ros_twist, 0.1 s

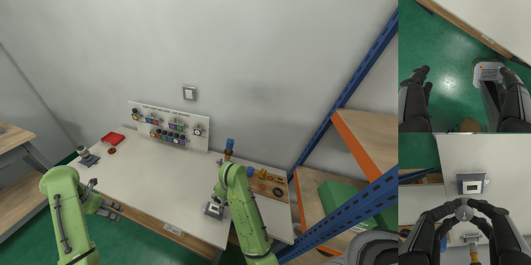R 422 -158 131, 17 -2 -98, 47 88 6, 9, tips 19 -13 146, 18 13 146, -18 15 146, -18 -16 146. L 394 354 167, 0 0 -100, 0 -100 0, 126, tips 18 74 147, 18 -74 147, -18 -74 147, -18 74 147. Base. Camera 118 -10 779, 78 -9 -62, -12 -99 0

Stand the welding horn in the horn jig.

right_twist: {linear: {x: -0.026, y: 0.079, z: -0.036}, angular: {x: -0.02, y: -0.13, z: 0.07}}
right_gripper: {position: 0.000}
right_thumb: {thumb_x: 0.000, thumb_y: 0.000, thumb_z: 0.000}
right_index: {index_x: 0.000, index_y: 0.000, index_z: 0.000}
right_middle: {middle_x: 0.000, middle_y: 0.000, middle_z: 0.000}
right_ring: {ring_x: 0.000, ring_y: 0.000, ring_z: 0.000}
left_twist: {linear: {x: 0.000, y: 0.000, z: 0.000}, angular: {x: 0.00, y: 0.00, z: 0.00}}
left_gripper: {position: 0.126}
left_thumb: {thumb_x: 0.000, thumb_y: 0.000, thumb_z: 0.000}
left_index: {index_x: 0.000, index_y: 0.000, index_z: 0.000}
left_middle: {middle_x: 0.000, middle_y: 0.000, middle_z: 0.000}
left_ring: {ring_x: 0.000, ring_y: 0.000, ring_z: 0.000}
cmd_vel: {linear: {x: 0.000, y: 0.000}, angular: {z: 0.00}}
